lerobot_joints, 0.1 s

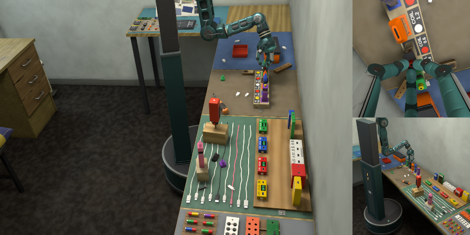R joints 16 -2 113 -29 -84 -135, 379 -142 132, 0 0 -100, -42 91 0, 8, tips 0 -14 153, 10 6 153, -10 6 153. Torso joints 811. Base. Camera -112 -1834 1148, -1 79 -61, 99 -7 -10
{"j1.pos": 16.2, "j2.pos": -1.7, "j3.pos": 112.9, "j4.pos": -29.1, "j5.pos": -83.6, "j6.pos": -135.0, "grip.pos": 6, "thumb_x.pos": 0.0, "thumb_y.pos": -13.8, "thumb_z.pos": 153.0, "index_x.pos": 10.4, "index_y.pos": 6.0, "index_z.pos": 153.0, "middle_x.pos": -10.0, "middle_y.pos": 5.8, "middle_z.pos": 152.9, "t1.pos": 811.2, "forward.pos": 0.0, "left.pos": 0.0, "turn_left.pos": 0.0}

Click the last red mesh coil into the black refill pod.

{"j1.pos": 16.2, "j2.pos": -1.7, "j3.pos": 112.9, "j4.pos": -29.1, "j5.pos": -83.5, "j6.pos": -135.0, "grip.pos": 0, "thumb_x.pos": 0.0, "thumb_y.pos": -7.8, "thumb_z.pos": 153.0, "index_x.pos": 5.4, "index_y.pos": 3.0, "index_z.pos": 153.0, "middle_x.pos": -5.0, "middle_y.pos": 2.8, "middle_z.pos": 152.9, "t1.pos": 811.2, "forward.pos": 0.0, "left.pos": 0.0, "turn_left.pos": 0.0}
